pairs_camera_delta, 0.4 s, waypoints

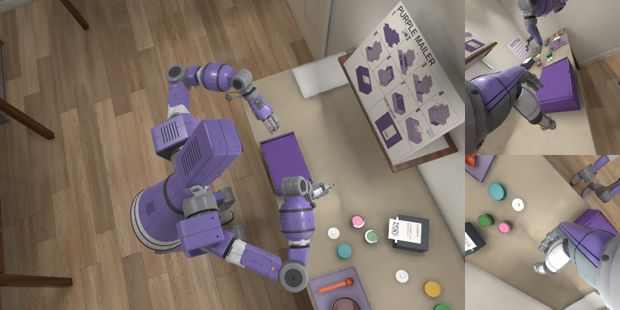R 360 127 1424, 90 -21 38, -25 47 85, 30, tips 15 24 125, 21 69 126, 4 69 126, -13 70 122. L 138 -130 1587, 28 47 83, -57 -62 55, 80, tips 15 1 124, 21 -94 125, 4 -94 125, -13 -94 121. Base. Camera 1599, -15 -34 -93

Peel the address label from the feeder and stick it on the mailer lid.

R: position x=+114 y=+90 z=-17 rotation rx=+3.8 ry=+9.8 rz=+20.1 grip=-7 thumb thumb_x=+0 thumb_y=+3 thumb_z=+0 index index_x=+0 index_y=-4 index_z=+0 middle middle_x=+0 middle_y=-3 middle_z=+0 ring ring_x=+0 ring_y=-3 ring_z=+0 | L: position x=+0 y=+0 z=+0 grip=+1 thumb thumb_x=+0 thumb_y=+0 thumb_z=+0 index index_x=+0 index_y=+0 index_z=+0 middle middle_x=+0 middle_y=+0 middle_z=+0 | base forward=+0 left=+0 turn_left=+0.0
